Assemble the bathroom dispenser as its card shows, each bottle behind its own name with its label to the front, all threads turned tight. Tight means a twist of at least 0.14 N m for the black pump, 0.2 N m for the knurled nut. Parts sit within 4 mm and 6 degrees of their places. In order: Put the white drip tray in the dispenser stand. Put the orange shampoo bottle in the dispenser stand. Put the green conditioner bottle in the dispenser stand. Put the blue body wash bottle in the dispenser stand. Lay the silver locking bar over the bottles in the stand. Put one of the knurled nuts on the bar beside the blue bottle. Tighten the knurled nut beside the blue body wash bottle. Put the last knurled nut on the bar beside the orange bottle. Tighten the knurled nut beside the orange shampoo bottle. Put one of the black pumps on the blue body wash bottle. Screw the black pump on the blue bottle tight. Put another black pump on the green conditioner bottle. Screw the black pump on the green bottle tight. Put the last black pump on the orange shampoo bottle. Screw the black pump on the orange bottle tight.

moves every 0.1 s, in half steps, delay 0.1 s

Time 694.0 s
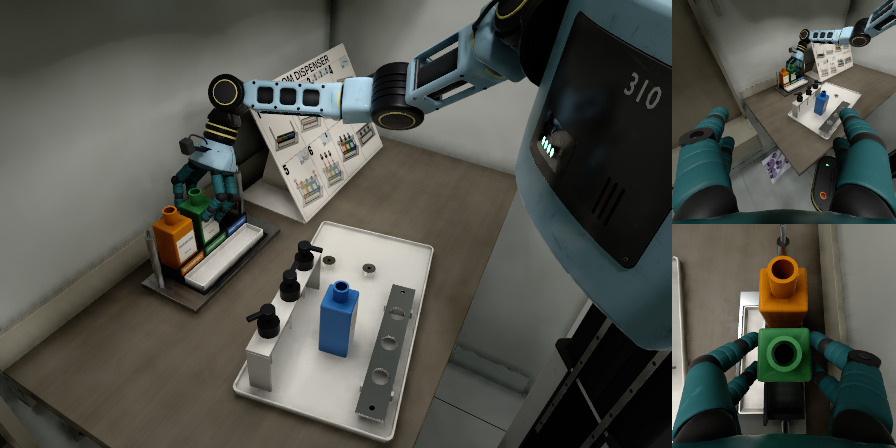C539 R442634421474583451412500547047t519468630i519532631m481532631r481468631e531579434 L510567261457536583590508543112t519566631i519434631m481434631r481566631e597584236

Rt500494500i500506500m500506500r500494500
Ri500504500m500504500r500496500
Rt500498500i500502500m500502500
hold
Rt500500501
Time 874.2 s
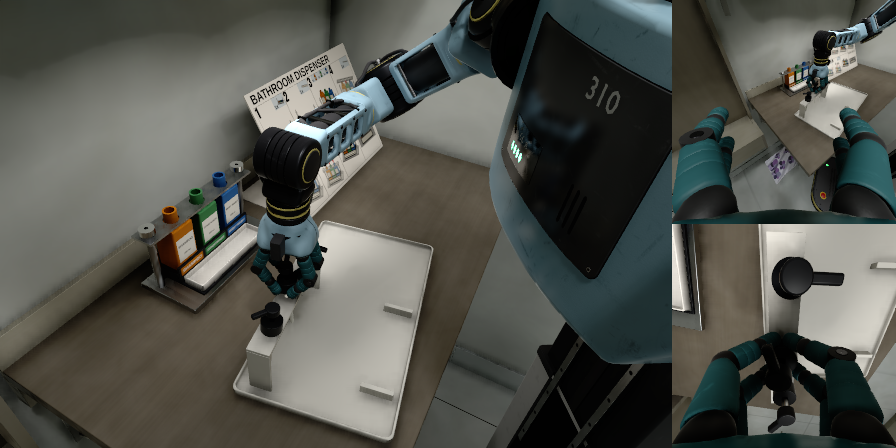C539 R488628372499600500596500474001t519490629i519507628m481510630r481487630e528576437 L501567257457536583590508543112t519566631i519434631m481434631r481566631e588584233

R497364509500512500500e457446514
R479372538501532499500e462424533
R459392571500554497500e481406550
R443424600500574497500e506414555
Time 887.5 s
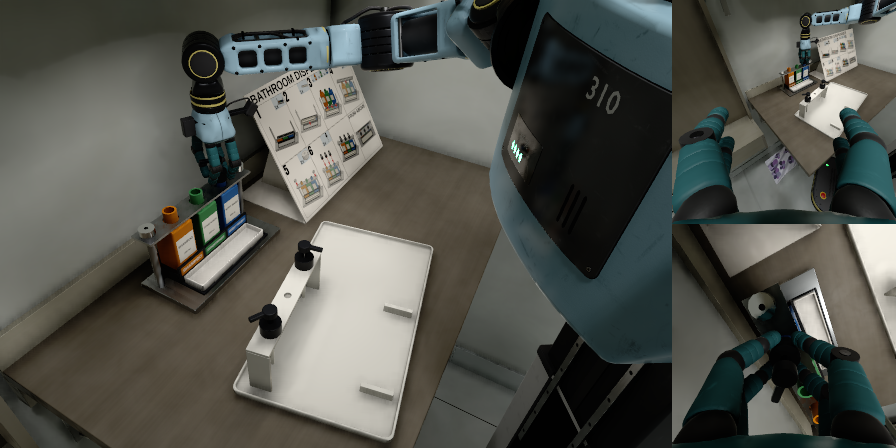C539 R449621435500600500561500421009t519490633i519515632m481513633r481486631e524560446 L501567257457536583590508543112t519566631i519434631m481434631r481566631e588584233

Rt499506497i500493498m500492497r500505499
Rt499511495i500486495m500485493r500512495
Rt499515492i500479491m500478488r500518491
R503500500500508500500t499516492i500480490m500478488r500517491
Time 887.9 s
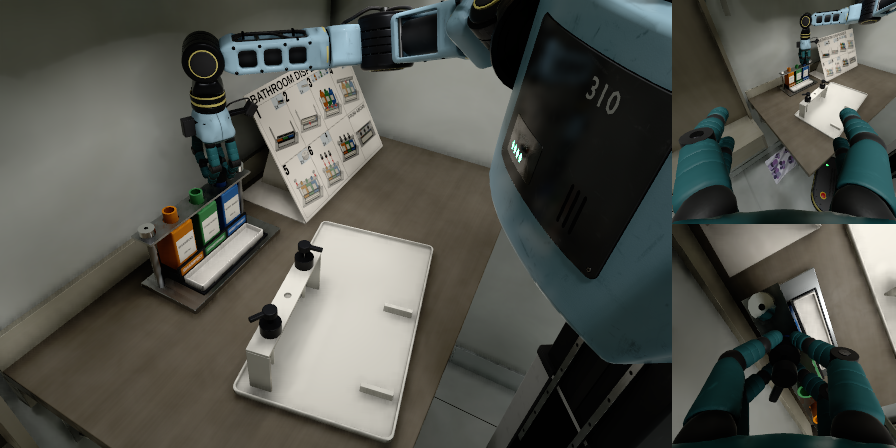C539 R449621435500600500561500421005t520491632i519513631m481510632r481489630e524560446 L501567257457536583590508543112t519566631i519434631m481434631r481566631e588584233

R503500500500544500500i500481491r500516492e499496501
R501500499500588500500t499514493
R500500500500620500500t499510495i500487495m500486493r500510496
R500500500500636500500t499512495i500485494m500484492r500512495
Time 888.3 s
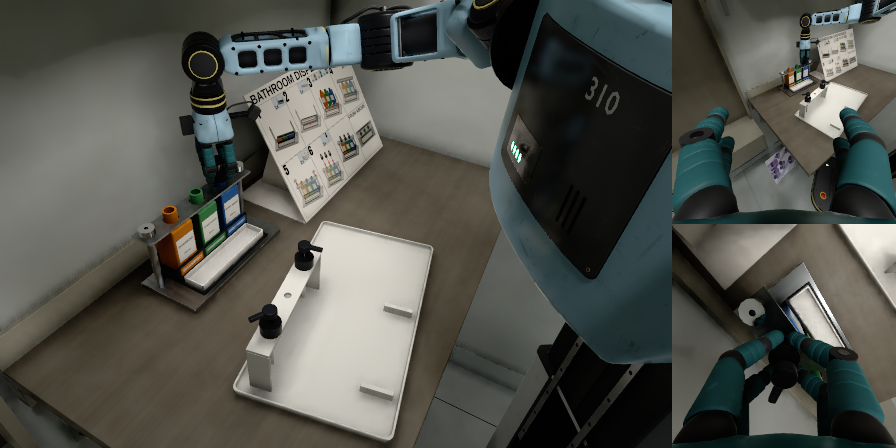C539 R449622435500600500536500407003t520492631i519512631m481509631r481490629e524560446 L501567257457536583590508543112t519566631i519434631m481434631r481566631e588584233

R503500500501642501500t498513494i500484492m500482491r500514494
R503500500501644501500t498514493i500481491m500480489r500516492
R503500500501644501500
R501500499500642500500
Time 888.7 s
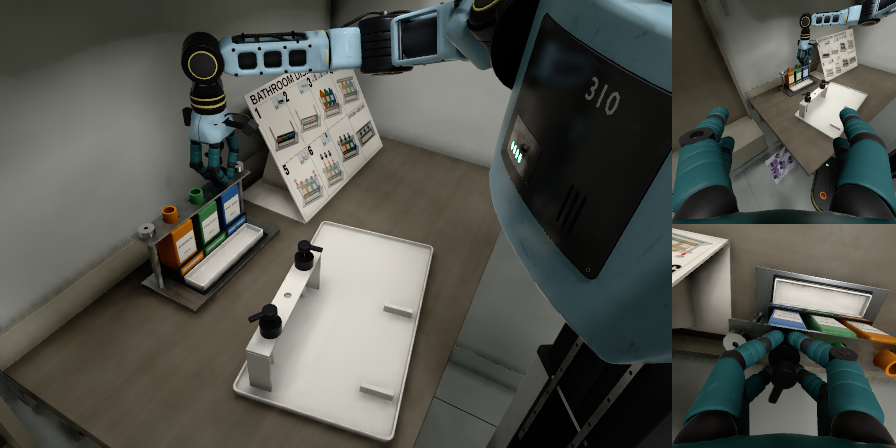C539 R449622435500600500458500409003t520492631i519511630m481509631r481490630e524562446 L501567257457536583590508543112t519566631i519434631m481434631r481566631e588584233

R501500499500642500500m500480490
R503500500500642500500
R501500501501644501500
R503500500501644501500
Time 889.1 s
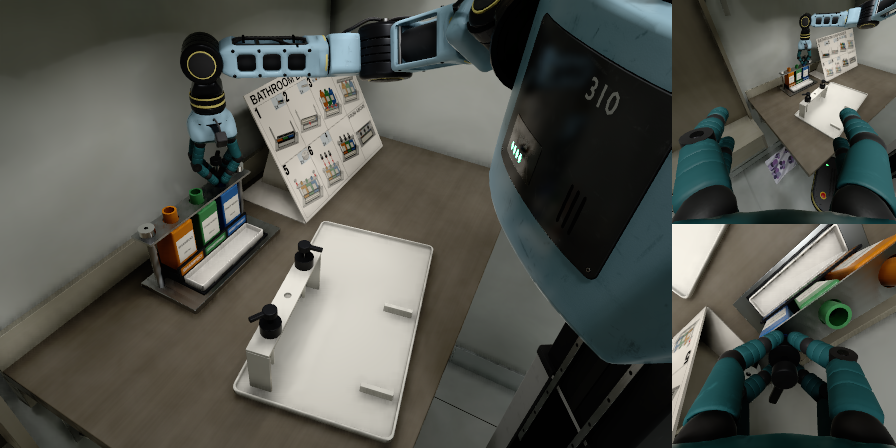C539 R449622435501600500406501467003t520493631i519511630m481509631r481490630e524564444 L501567257457536583590508543112t519566631i519434631m481434631r481566631e588584233

R501500501501644501500e503510494
R500500500501644501500
R500500500501642501500
R500500500501642501500
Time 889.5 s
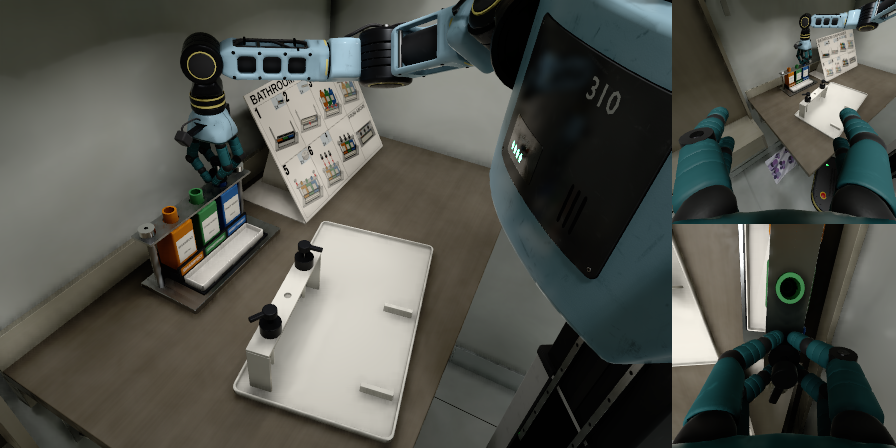C539 R449622435500600500411500546002t520492631i519511630m481509631r481490630e525566443 L501567257457536583590508543112t519566631i519434631m481434631r481566631e588584233

R501500501499642501500
R501500501500636503500i500483492m500481490r500515493
R501500501501600501500t499508495i500488494m500487493r500510495
Rt499498499i500498499m500499498r500500499
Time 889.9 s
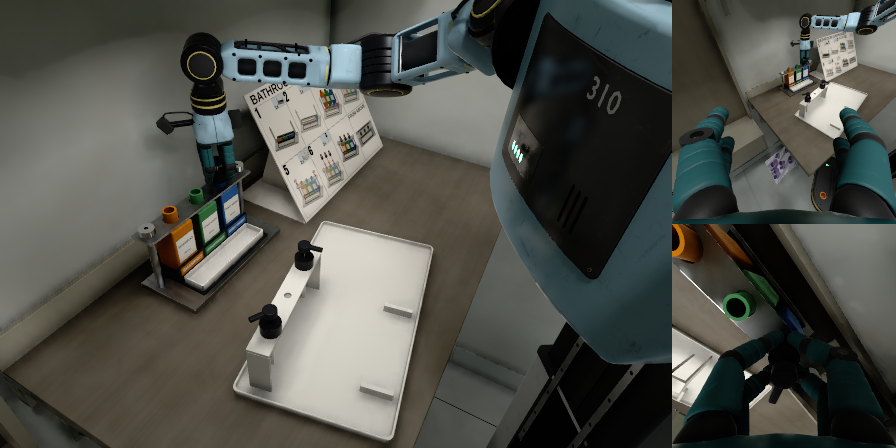C539 R449622435500600500469500595003t520492631i519511630m481509631r481490630e525569441 L501567257457536583590508543112t519566631i519434631m481434631r481566631e588584233

R500500500500522500500t499491500i500505500m500507500r500493501
Rt499491500i500507501m500508500r500493502
Rt499492500i500507501m500508500r500493502
Rt499495500m500505500r500494501
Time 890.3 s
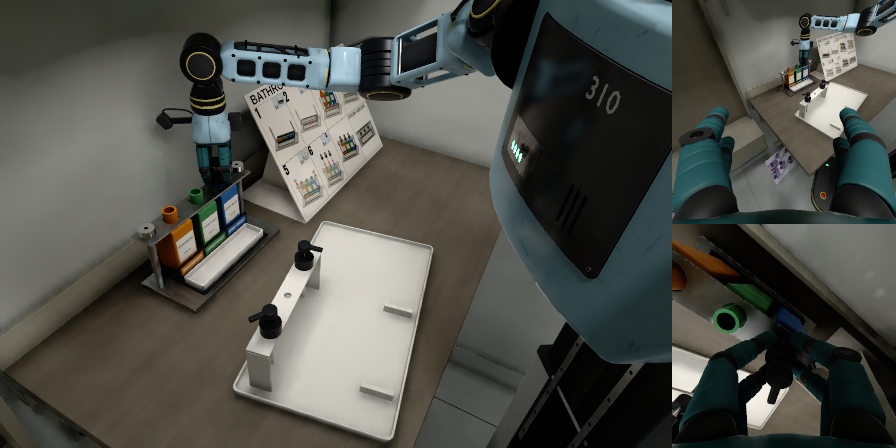C539 R449622435500600500485500599016t519484631i519516631m481515631r481485631e525570441 L501567257457536583590508543112t519566631i519434631m481434631r481566631e588584233

Rt499498500i500501500m500501500
Rt500501500r500499500
Rr500502500
Rr500502500
Rt500501500
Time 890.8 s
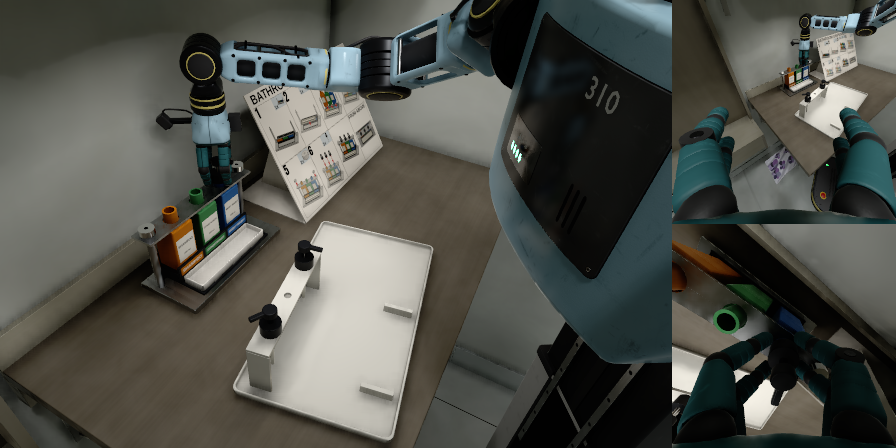C539 R448622435500600500485500599020t519482631i519518631m481518631r481481631e525570441 L501567257457536583590508543112t519566631i519434631m481434631r481566631e588584233

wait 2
R503484500t500494500i500506500m500506500r500494500
R503468500
R503444500i500505500
R503428500500498500500
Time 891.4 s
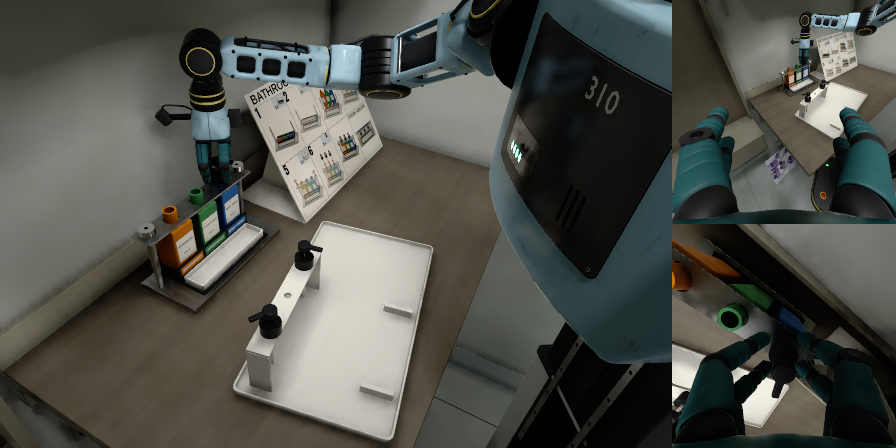C539 R449619435500600500485500599029t519477631i519522631m481522631r481478631e525570441 L501567257457536583590508543112t519566631i519434631m481434631r481566631e588584233

R501432499500484500500
R503448500500462500500
R503470500500424500500
R503486500499388499500
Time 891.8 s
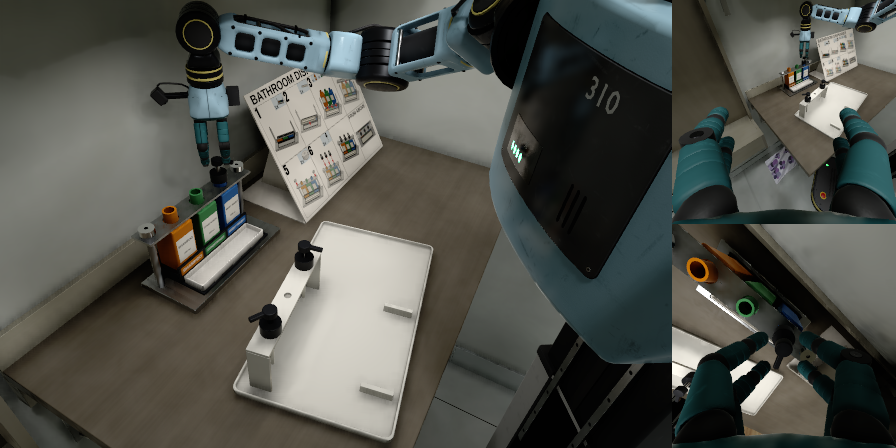C539 R449609435500600500472500596031t519476631i519524631m481523631r481476631e524567443 L501567257457536583590508543112t519566631i519434631m481434631r481566631e588584233

R503494500499362499500
R501498501499352499500
R501498501500348500500
R503498500500348500500
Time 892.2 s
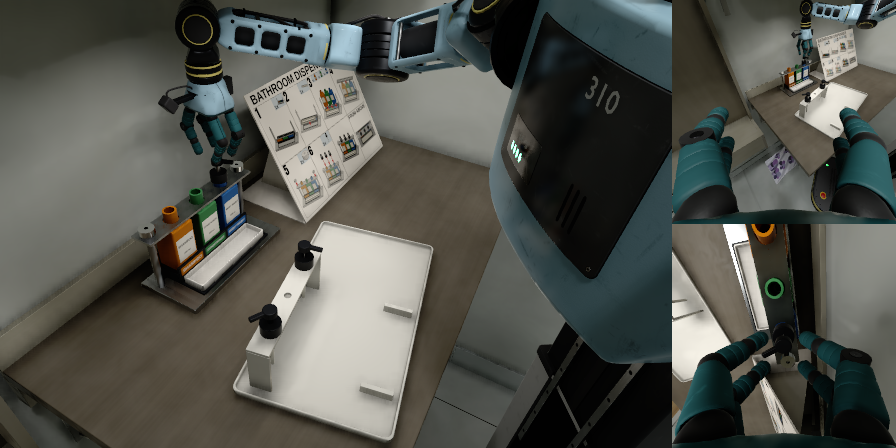C539 R449608435500600500414500551031t519476631i519524631m481523631r481476631e524563444 L501567257457536583590508543112t519566631i519434631m481434631r481566631e588584233

R503498500500346500500
R503500500499346499500
R503500500499346499500
R501498501500346500500
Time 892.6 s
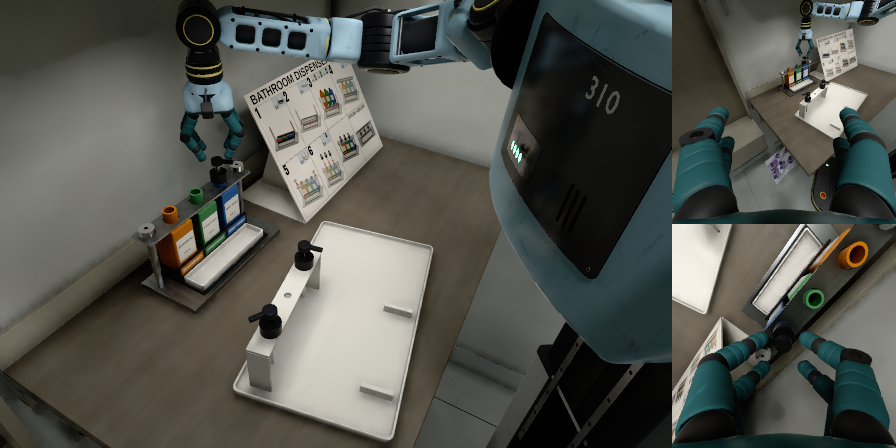C539 R449608435500600500405500468031t519476631i519524631m481524631r481476631e524561446 L501567257457536583590508543112t519566631i519434631m481434631r481566631e588584233

R501498499500346500500
R501498499500348500500
R503498500500348500500
R503500500499346499500
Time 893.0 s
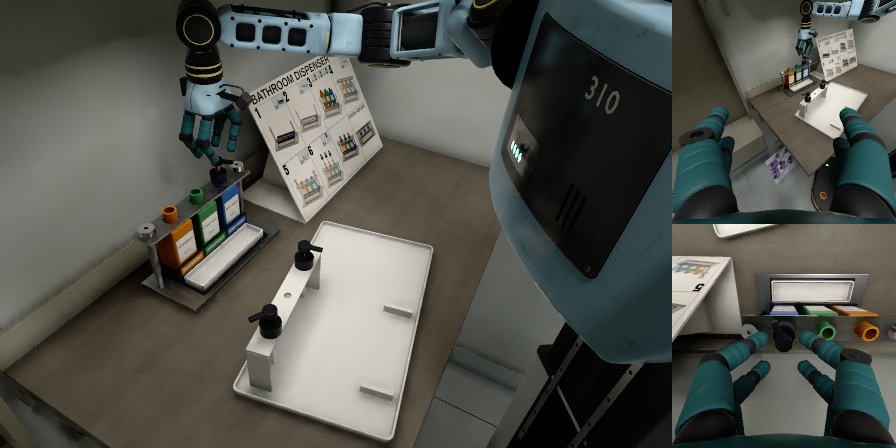C539 R449608435500600500463500407031t519476631i519524631m481524631r481476631e524559447 L501567257457536583590508543112t519566631i519434631m481434631r481566631e588584233

R503500500500346500500
R503498500500346500500
R503498500500346500500
R503498500500346500500
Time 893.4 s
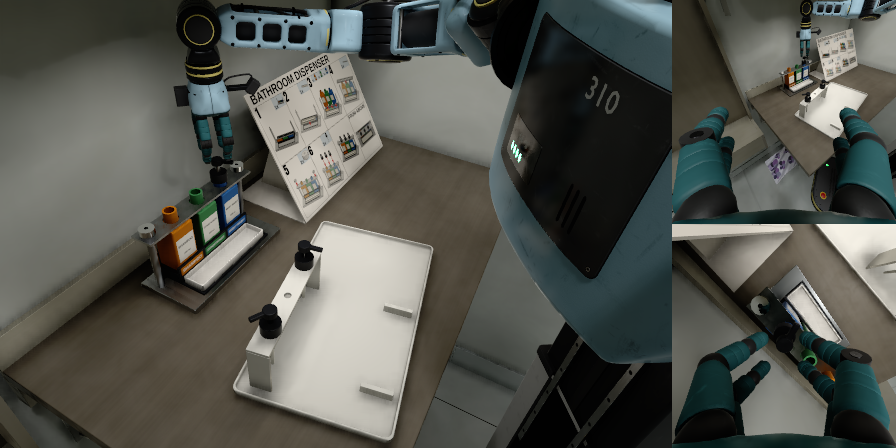C539 R449608435500600500548500412031t519476631i519524631m481524631r481476631e524557448 L501567257457536583590508543112t519566631i519434631m481434631r481566631e588584233

R503498500500348500500
R501498499500356500500
R501500499500394500500
hold
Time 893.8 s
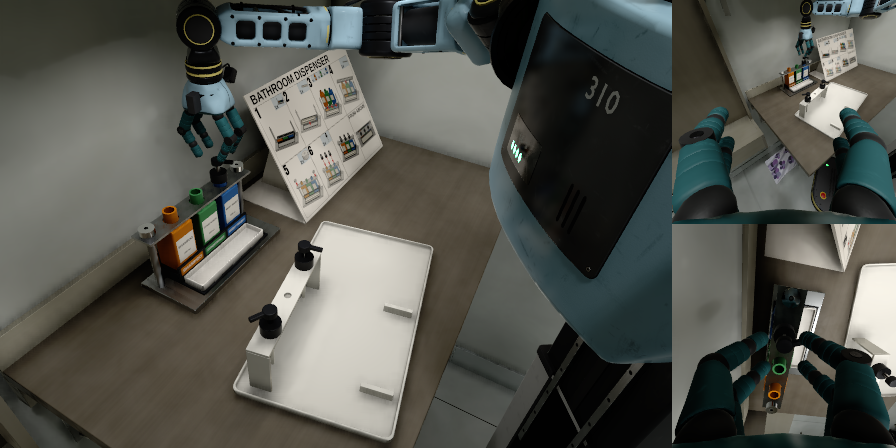C539 R449608435500600500597500477031t519476631i519524631m481524631r481476631e524556448 L501567257457536583590508543112t519566631i519434631m481434631r481566631e588584233

hold
R503498500
hold
hold
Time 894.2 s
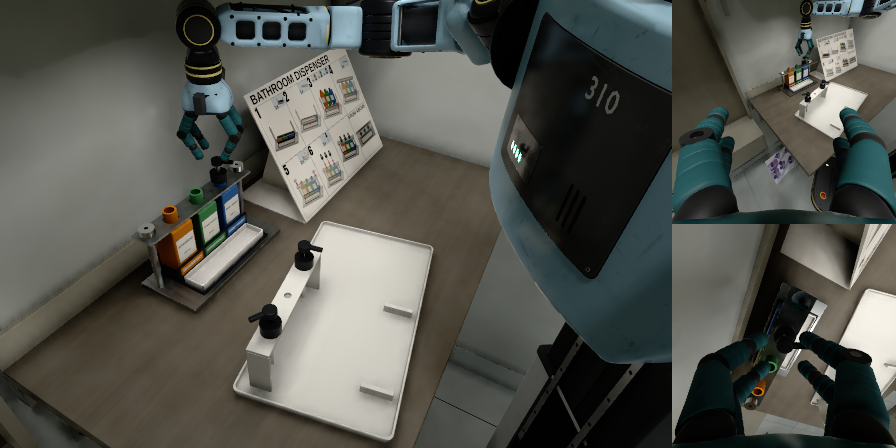C539 R449608435500600500600500493031t519476631i519524631m481524631r481476631e524555448 L501567257457536583590508543112t519566631i519434631m481434631r481566631e588584233

R503516500500504500500
R503534500500508500500
R504554498500508500500
R503562497t500504500i500495500m500496500r500505500e500512494
R503558500
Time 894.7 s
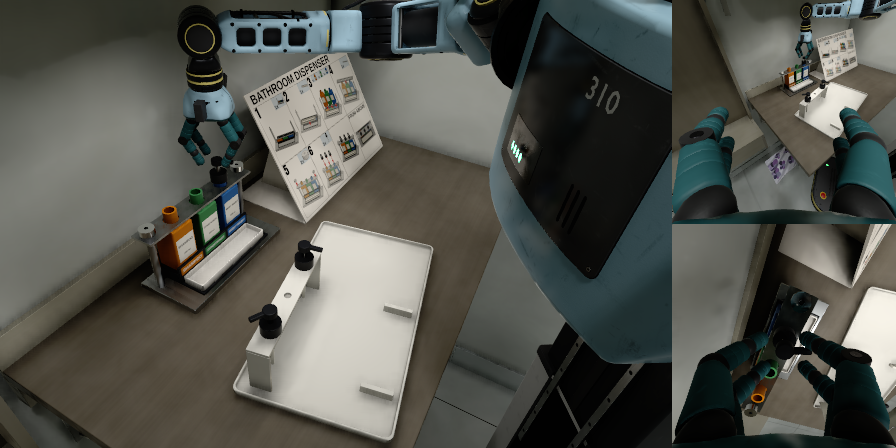C539 R449613435500600500600500490031t519476631i519524631m481524631r481476631e524557448 L501567257457536583590508543112t519566631i519434631m481434631r481566631e588584233

R503544500t500504500i500495500m500495500r500505500
R503526500t500504500i500495500m500495500r500505500
Rt500504500i500495500m500495500r500505500
Rt500504500i500495500m500495500r500505500
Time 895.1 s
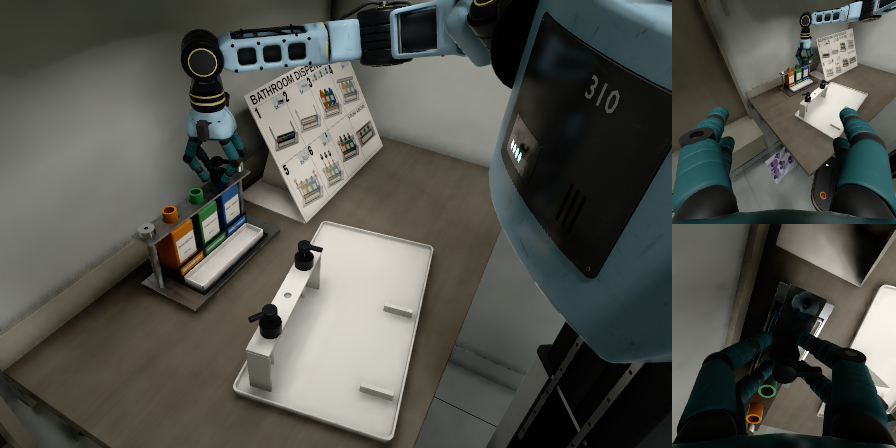C539 R449621435500600500599500489021t519481631i519518631m481519631r481482631e524558447 L501567257457536583590508543112t519566631i519434631m481434631r481566631e588584233

Rt500504500i500495500m500495500r500505500
Rt500504500i500495500m500495500r500505500
Rt500504500i500499500m500495500r500503500
Rt500502499i500496498m500497498r500504498
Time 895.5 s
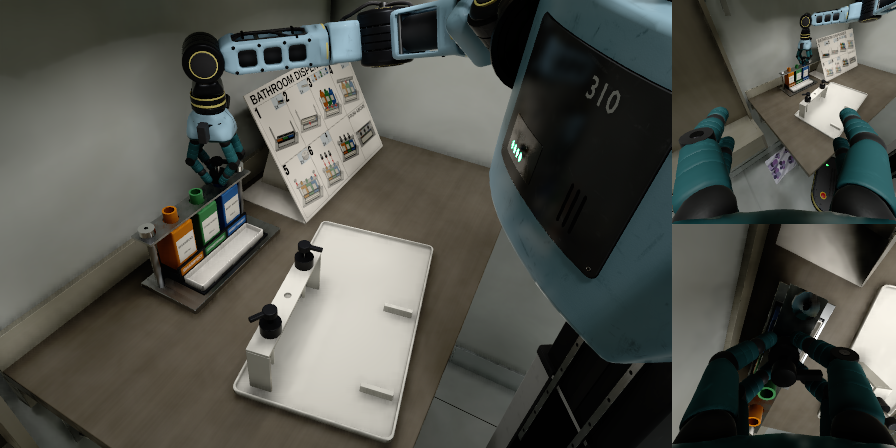C539 R449622435500600500599500489012t519486631i519514632m481513631r481487632e524558447 L501567257457536583590508543112t519566631i519434631m481434631r481566631e588584233

Rt500506497i500488495m500490495r500511495
Rt500510495i500481491m500483491r500518491
R503500500500508500500t500511495i500480491m500482492r500519491
R501500499500550500500
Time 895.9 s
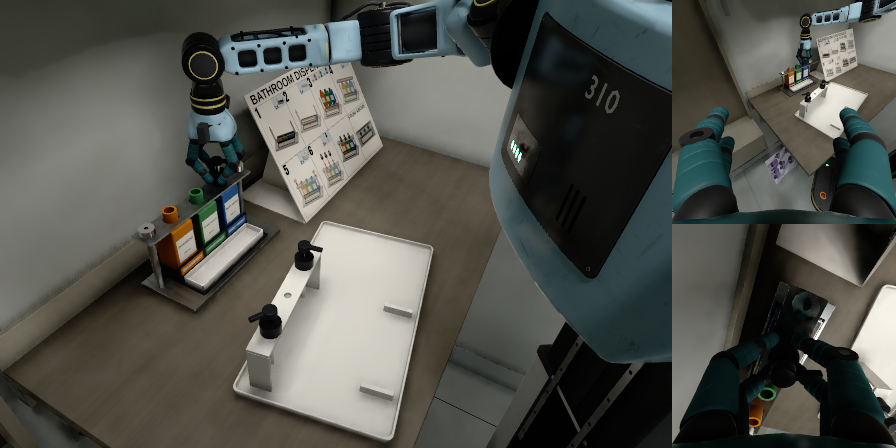C539 R449622435500600500599500489008t519488630i519512631m481511630r481489630e524558447 L501567257457536583590508543112t519566631i519434631m481434631r481566631e588584233

R501500499500596500500r500517492
R500500500501632501500m500485493
R500500500501650501500r500515493
R501500499501656501500
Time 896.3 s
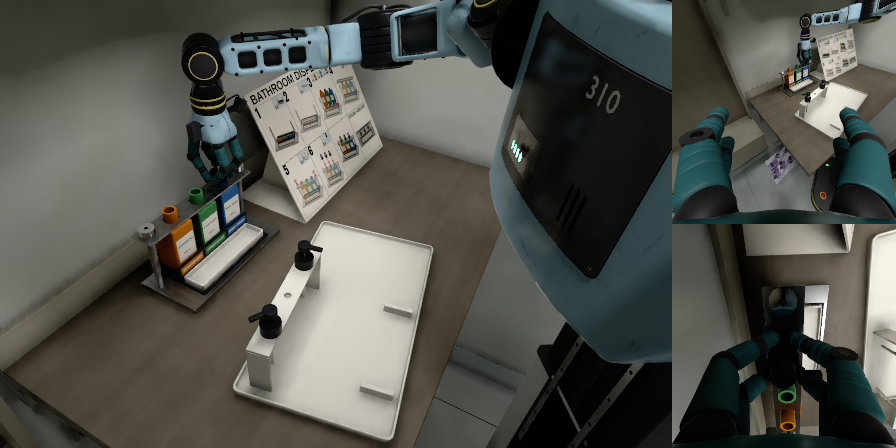C539 R449622435500600500581500441008t519488630i519512631m481509630r481491630e524559446 L501567257457536583590508543112t519566631i519434631m481434631r481566631e588584233

R503500500500656500500
R503500500500656500500
R503500500499658501500
R503500500501658501500
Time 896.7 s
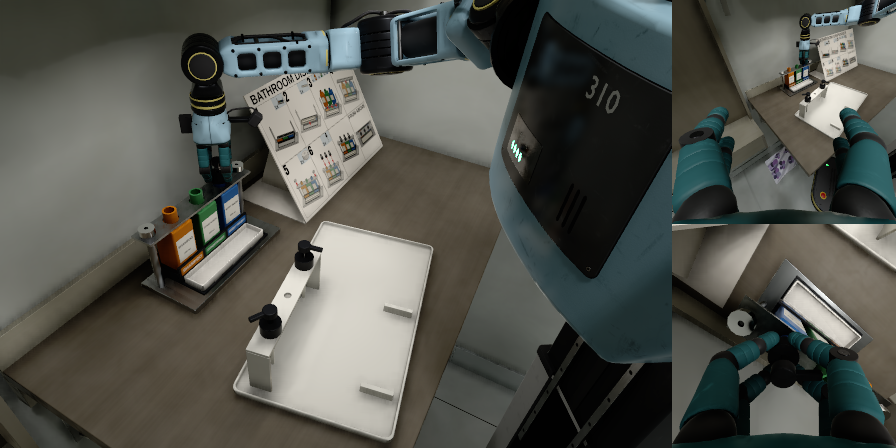C539 R449622435501600500506500400008t519488630i519512630m481509629r481491630e524561445 L501567257457536583590508543112t519566631i519434631m481434631r481566631e588584233

R503500500501658501500
R503500500501656501500m500487494
R500500500501656501500e500510494
R501500499500658500500
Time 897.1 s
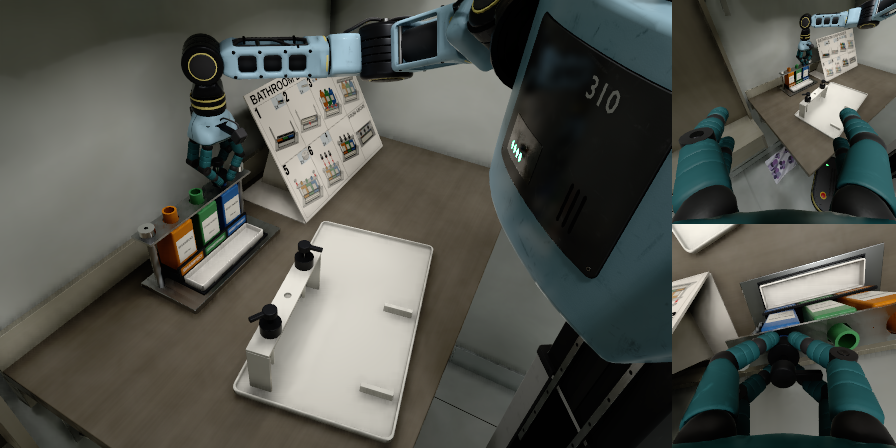C539 R449622435500600500426500433008t519488630i519512630m481509629r481491630e525564444 L501567257457536583590508543112t519566631i519434631m481434631r481566631e588584233

R501500501500658500500
R503500500501658501500
R503500500501656501500
R503500500501656501500
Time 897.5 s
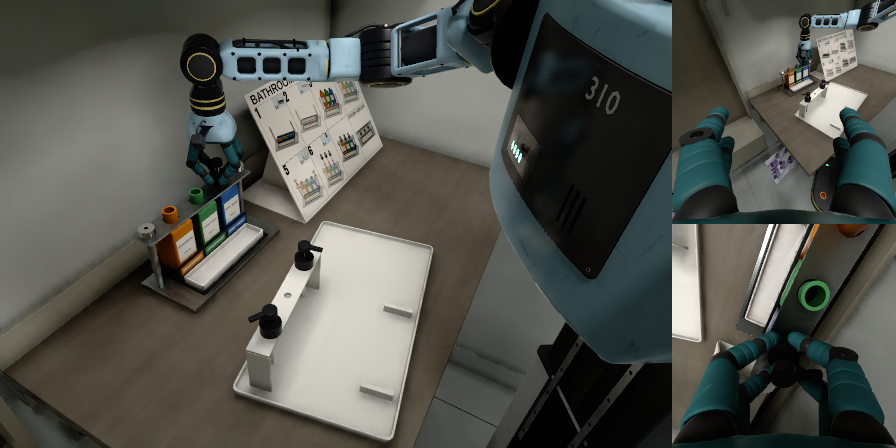C539 R449622435501600500401501515008t519488630i519512630m481509629r481491630e525566443 L501567257457536583590508543112t519566631i519434631m481434631r481566631e588584233

R503500500501658501500
R501500499501658501500
R501500499501650501500t499508497i500486494m500490496r500511495
R501500499500608500500t500503499i500495498m500497499r500504499
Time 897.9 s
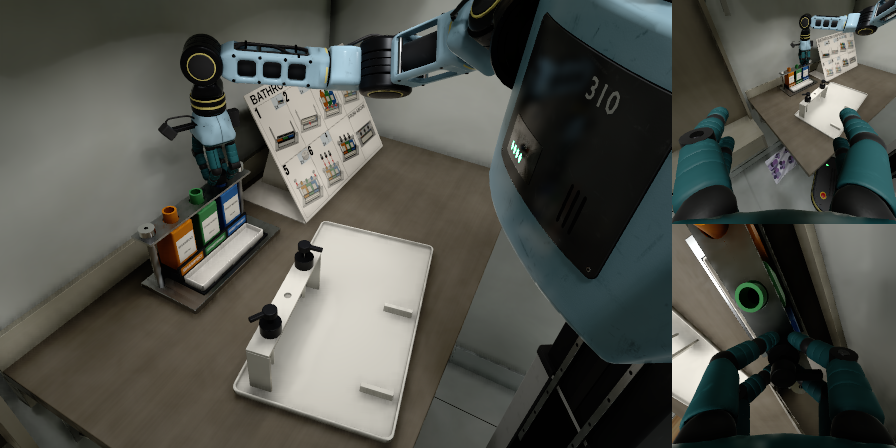C539 R449622435500600500449500586008t519488630i519512631m481509629r481491630e525569441 L501567257457536583590508543112t519566631i519434631m481434631r481566631e588584233

R503500500500560500500t500499500i500501500m500501500r500499500
Rt500497500i500503500m500503500r500497500
hold
hold
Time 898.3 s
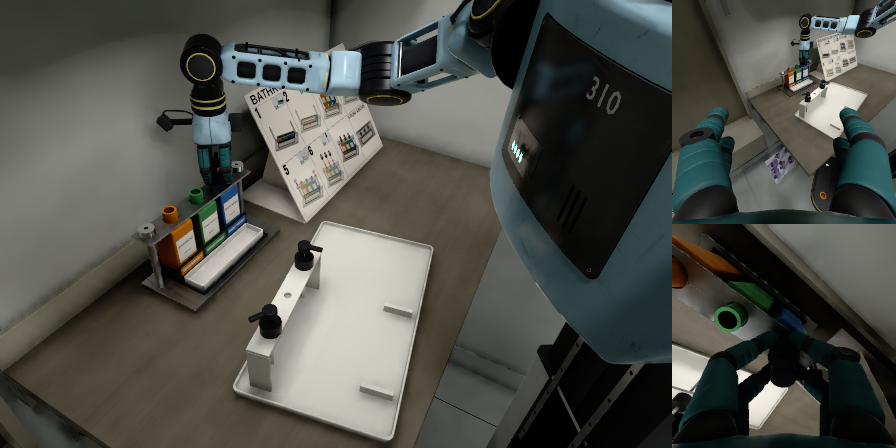C539 R449622435500600500483500599013t519485630i519514631m481512630r481488630e525572440 L501567257457536583590508543112t519566631i519434631m481434631r481566631e588584233

hold
hold
R501486501t500492500i500509500m500510500r500489500
R501470501t499489501i500511500m500513501r500487501
R501444501t499492501i500509500m500510501r500488501
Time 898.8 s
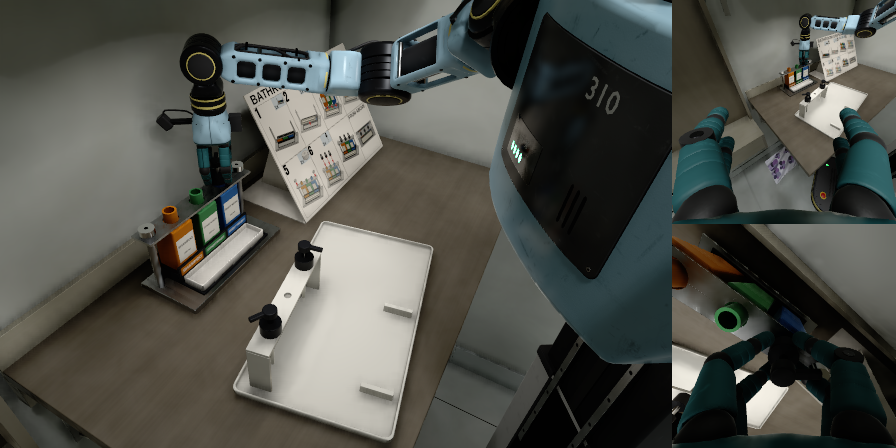C539 R449622435500600500483500599022t519480630i519519631m481517630r481483630e525572440 L501567257457536583590508543112t519566631i519434631m481434631r481566631e588584233

R503426500500498500500t499498501i500503500r500496501e492474514
R503432500500484500500t500501500
R503448500500462500500i500499500r500501500
R501472499500424500500
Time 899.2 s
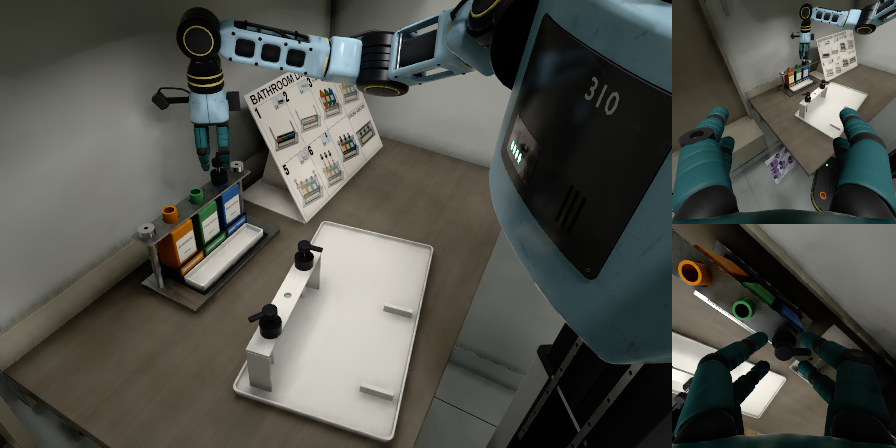C539 R449611435500600500479500598032t518476631i519524631m481524631r481476631e524568442 L501567257457536583590508543112t519566631i519434631m481434631r481566631e588584233

R501486499500390500500
R503496500500366500500
R503498500499354499500
R501498501499350499500
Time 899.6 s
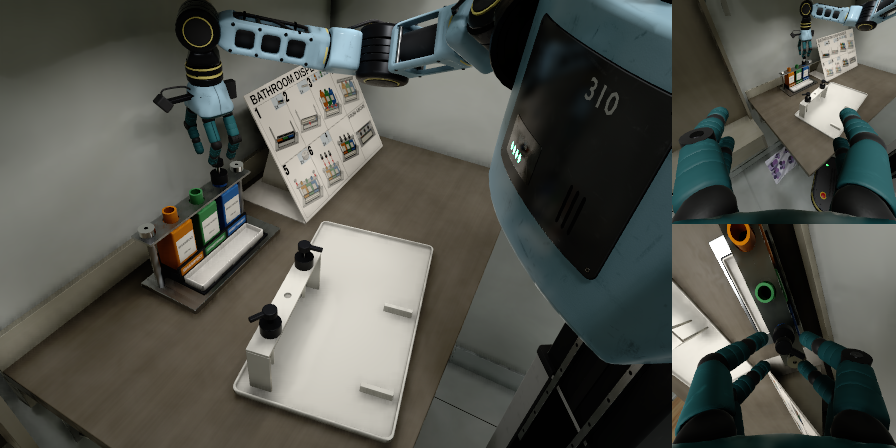C539 R449609435500600500427500568031t519476631i519524631m481524631r481476631e524565444 L501567257457536583590508543112t519566631i519434631m481434631r481566631e588585233

R503498500499348499500
R503498500500348500500
R503498500500348500500
R503500500500350500500
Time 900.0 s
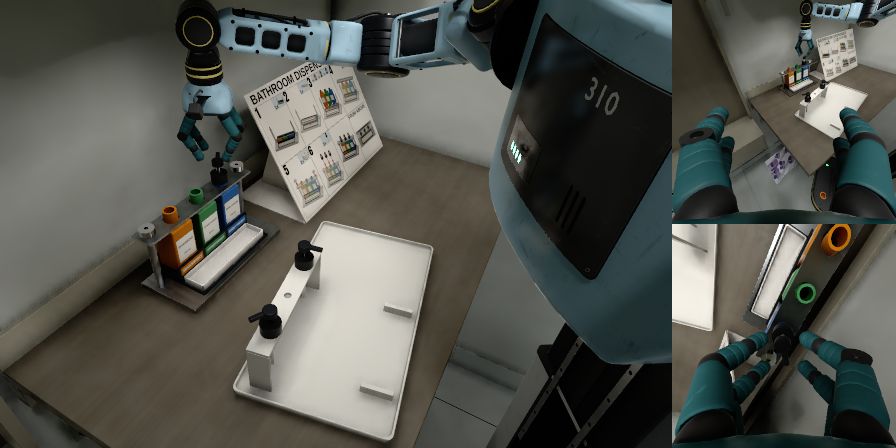C539 R449609435500600500401500489031t519476631i519524631m481524631r481476631e524562445 L501567257457536583590508543112t519566631i519434631m481434631r481566631e588585233

R501498501499350499500
R501498501499350499500
R501498499499348499500
R503498500500348500500
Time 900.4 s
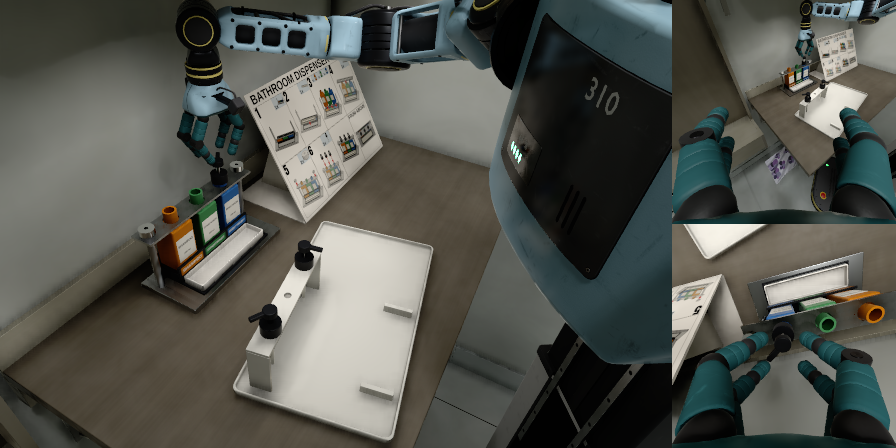C539 R449609435500600500443500418031t519476631i519524631m481524631r481476631e524560446 L501567257457536583590508543112t519566631i519434631m481434631r481566631e588585233

R503498500500348500500
R503500500500348500500
R501498499500348500500
R503498500500348500500
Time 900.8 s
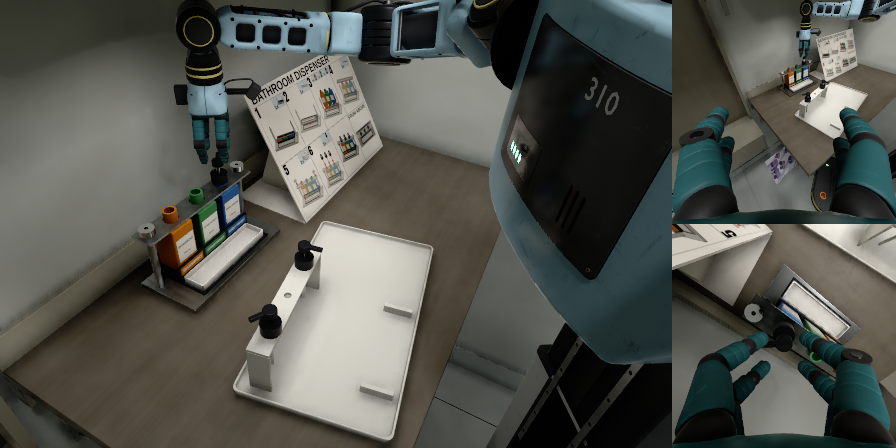C539 R449609435500600500525500403031t519476631i519524631m481524631r481476631e524558447 L501567257457536583590508543112t519566631i519434631m481434631r481566631e588585233

R503498500500350500500
R503500500500350500500
R503498500500358500500
R503500500500396500500
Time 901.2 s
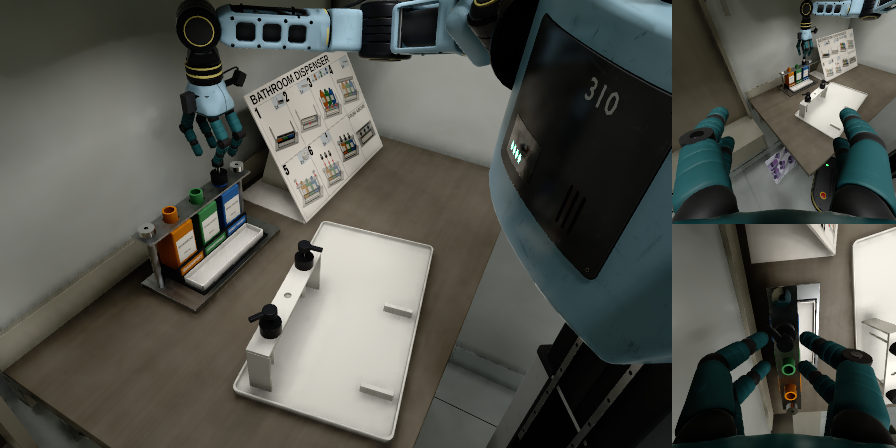C539 R449609435500600500589500455031t519476631i519524631m481524631r481476631e524556448 L501567257457536583590508543112t519566631i519434631m481434631r481566631e588585233

R503498500500442500500
hold
hold
hold
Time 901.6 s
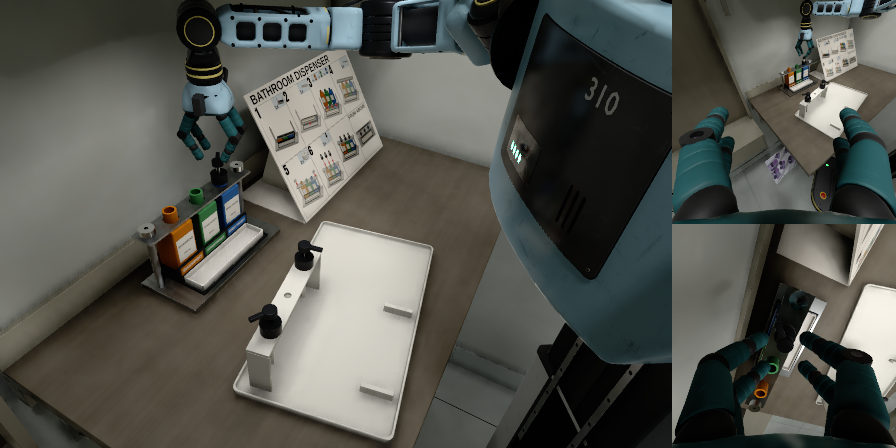C539 R449609435500600500599500488031t519476631i519524631m481524631r481476631e524556448 L501567257457536583590508543112t519566631i519434631m481434631r481566631e588585233

hold
R501518499500496500500
R501536499500494500500
R504556498500494500500
R504564498t500504500i500496500m500495500r500505500
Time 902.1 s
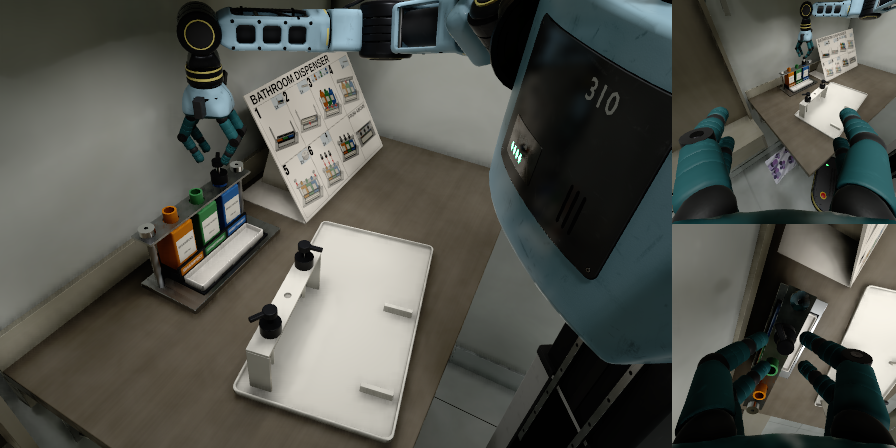C539 R449611435500600500599500490031t519476631i519524631m481524631r481476631e524556448 L501567257457536583590508543112t519566631i519434631m481434631r481566631e588585233

R503558500
R503546500t500504500i500496500r500505500
R503528500t500504500i500496500m500495500r500505500
Rt500504500i500496500m500496500r500505500
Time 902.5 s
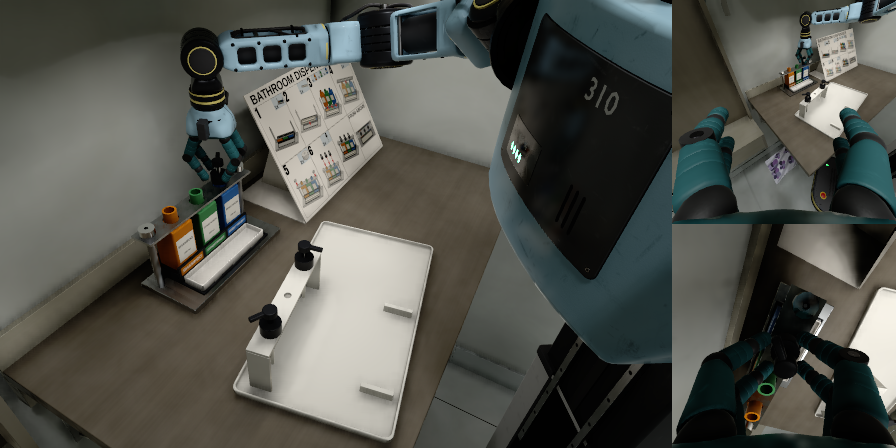C539 R449621435500600500600500491024t519480631i519520631m481520631r481480631e524559446 L501567257457536583590508543112t519566631i519434631m481434631r481566631e588584233

Rt500504500i500496500m500496500r500505500
Rt500504500i500496500m500496500r500505500
Rt500504500i500496500m500496500r500505500
Rt500504500i500496500m500496500r500505500
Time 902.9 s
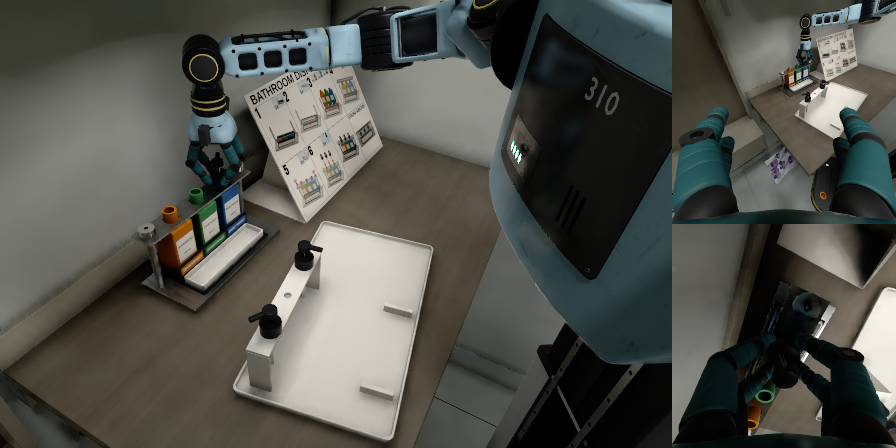C539 R449623435500600500600500491015t519485631i519516631m481515631r481486631e524560446 L501567257457536583590508543112t519566631i519434631m481434631r481566631e588585233

Rt500505500i500498500m500495500r500501500
Rt500505500i500501500m500495500
Rt500506500m500494500
Rt500506499m500493499
Rt500507499i500499500m500492499
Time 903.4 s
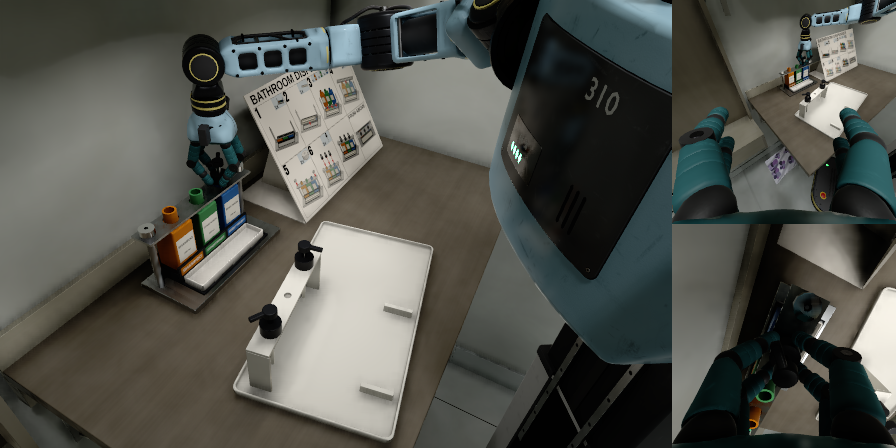C539 R449623435500600500600500491012t519489632i519516631m481513632r481487632e524560446 L501567257457536583590508543112t519566631i519434631m481434631r481566631e588584233

Rt500505498i500496498m500494497r500504498
Rt499509496i500488496m500487494r500512495
Rt499513493i500482492m500480489r500518491
Rt499514493i500481492m500478489r500519491
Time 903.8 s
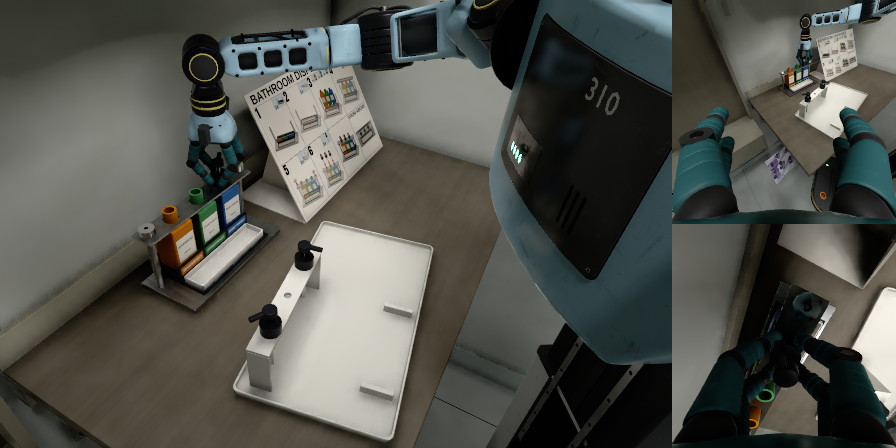C539 R449623435500600500600500492008t520491632i519515631m481511632r481490631e524560446 L501567257457536583590508543112t519566631i519434631m481434631r481566631e588585233

R501498499499506501500
R501498499499544501500
R501500499500586500500
R503500500500618500500e497502497
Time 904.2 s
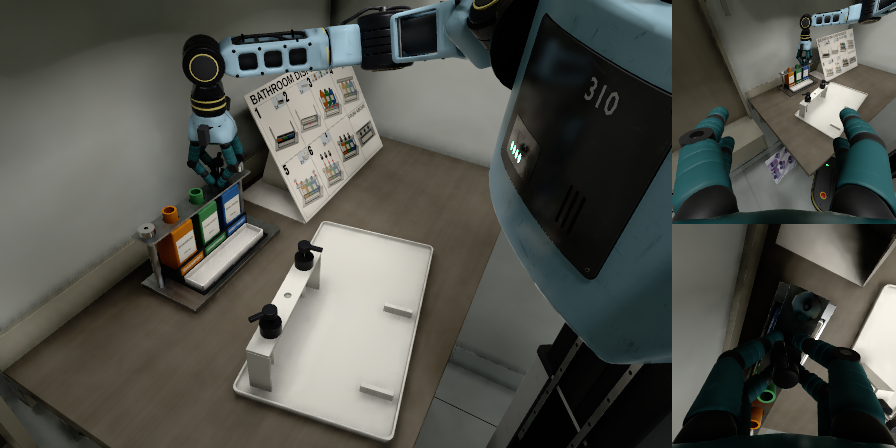C539 R449623435500600500599500485005t520492631i519513630m481510631r481492630e524560446 L501567257457536583590508543112t519566631i519434631m481434631r481566631e588585233

R503500500500632500500
R503500500500638500500
R501500499500640500500
R501500499500640500500
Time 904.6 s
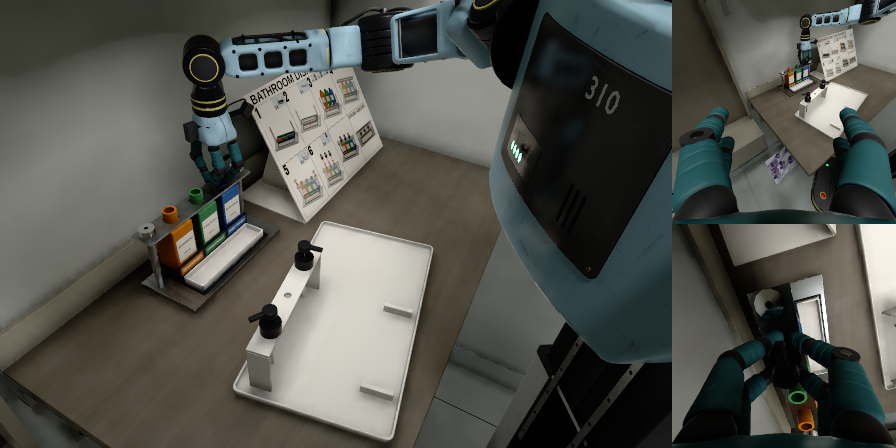C539 R449623435500600500567500425005t520492631i519513630m481510631r481492630e524561446 L501567257457536583590508543112t519566631i519434631m481434631r481566631e588584233

R501500499500640500500
R503500500501638501500
R503500500501634501500
R503500500500608500500
